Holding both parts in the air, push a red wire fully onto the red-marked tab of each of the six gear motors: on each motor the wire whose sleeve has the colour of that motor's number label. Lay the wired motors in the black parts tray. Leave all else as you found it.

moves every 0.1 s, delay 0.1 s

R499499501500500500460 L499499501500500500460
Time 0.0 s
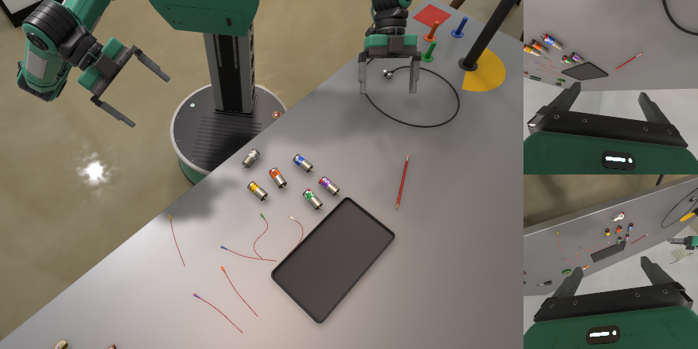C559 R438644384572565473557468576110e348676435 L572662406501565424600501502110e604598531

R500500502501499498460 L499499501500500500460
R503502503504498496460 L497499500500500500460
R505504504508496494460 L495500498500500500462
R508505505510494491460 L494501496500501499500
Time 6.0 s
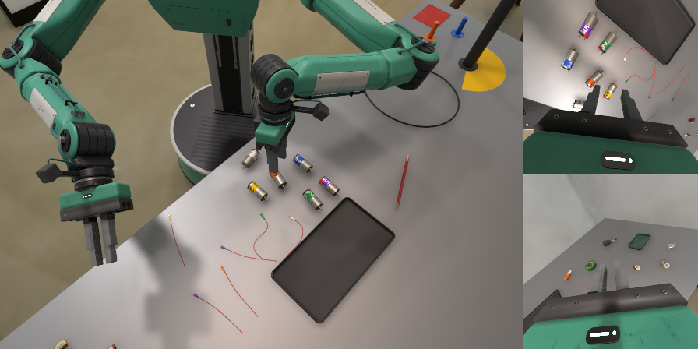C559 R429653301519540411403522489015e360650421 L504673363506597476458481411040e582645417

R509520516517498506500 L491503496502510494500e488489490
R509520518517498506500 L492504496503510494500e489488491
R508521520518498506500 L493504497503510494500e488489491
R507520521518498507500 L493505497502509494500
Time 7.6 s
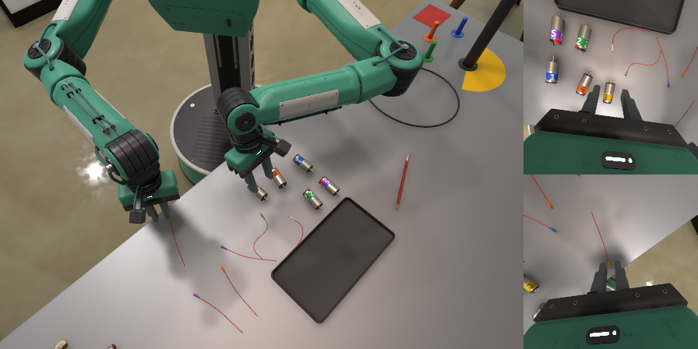C559 R439688338502600491404499473015e379644415 L496686358520596480429500429040e569640407

R501503508505498501500 L499501501
L499500501500501500500
hold
hold
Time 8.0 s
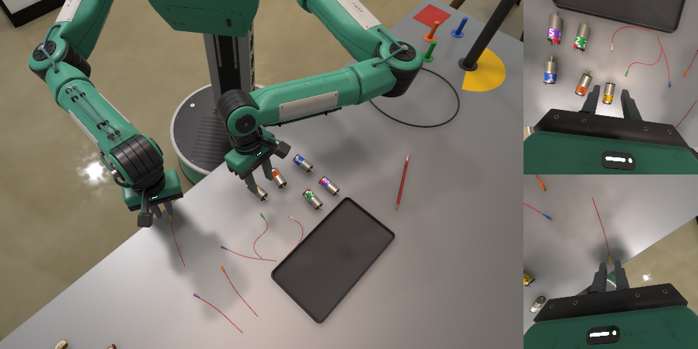C559 R440690341501600497405500470015e381645414 L496687358520596480429500430040e569641407

hold
hold
R499498502 L499498502
hold
L499498502
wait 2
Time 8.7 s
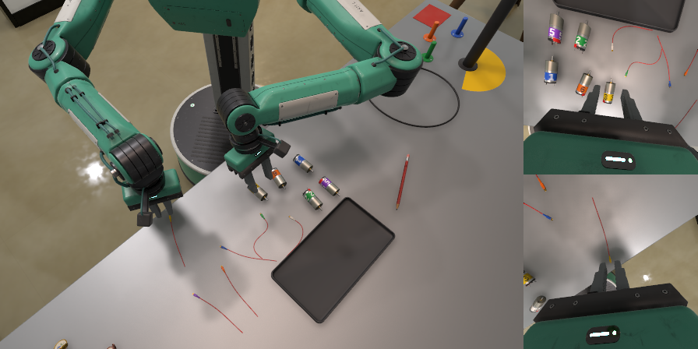C559 R440690341501600497404500470015e381645415 L496686358520596480429500430040e570641407

R499503502 L499504501
R500508502 L499510500
R501512502e502505501 L500515499499500500500
R501514502e502506501 L500518500
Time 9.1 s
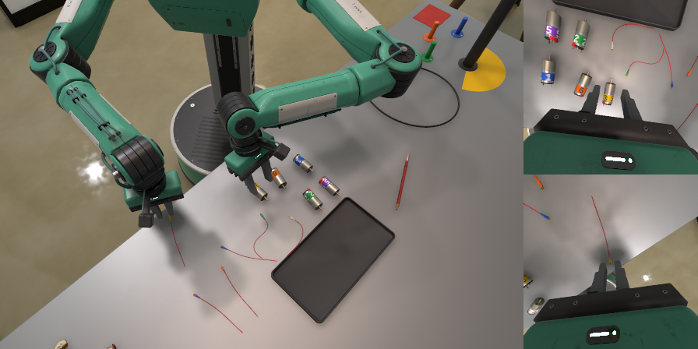C559 R440692341501600497404500470015e381646415 L495689358520596480429500430040e569642407

R500515502499501500500e501508501 L500519501
R500515501e502508501 L499518501
R499511501 L499514501
R499509501 L499511501
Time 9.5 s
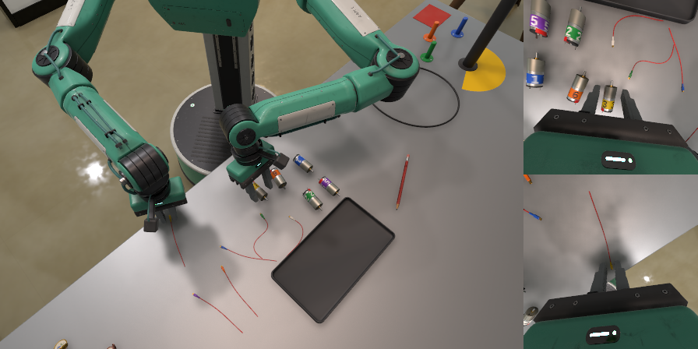C559 R440699341501600496404500471015e380649415 L496697357520596479429500430040e570646408

R499506501 L500507501
R499504501 L500504501
hold
L499500501
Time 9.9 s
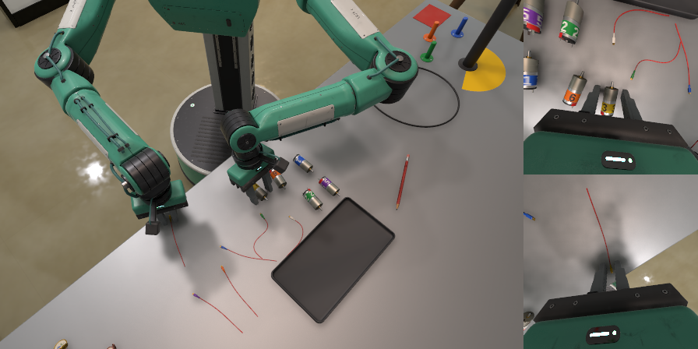C559 R440702341501600496404500471015e381651415 L496701357520596479429500430040e570647408

hold
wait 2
R500500502
R500502502
R499503501
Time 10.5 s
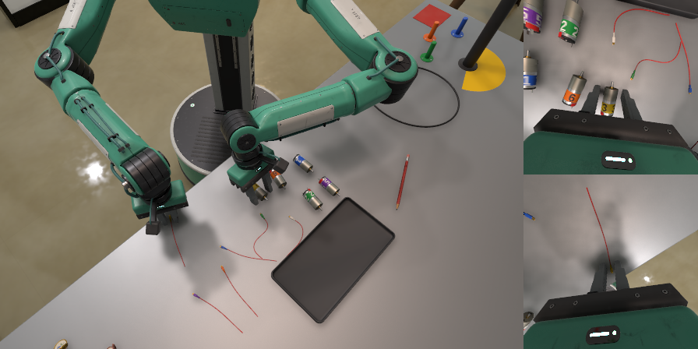C559 R440703342501600496404500471015e381651415 L496701357520596479429500430040e570648408

R499499501
hold
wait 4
R499499501500500500484 L499499501500500500460
hold
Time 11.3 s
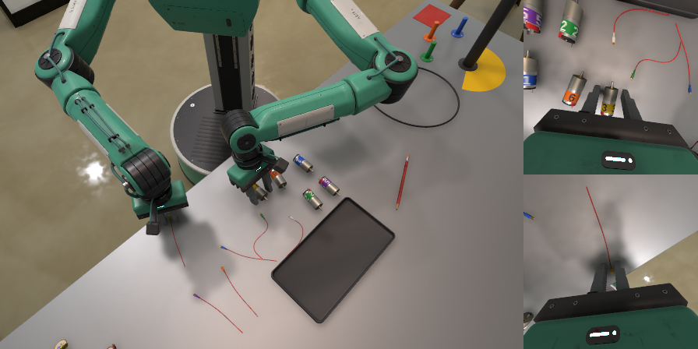C559 R440703342501600496404500471015e381651415 L496701357520596479429499430039e570648408

R499500501 L500499501
hold
hold
hold
R500489501 L499490501
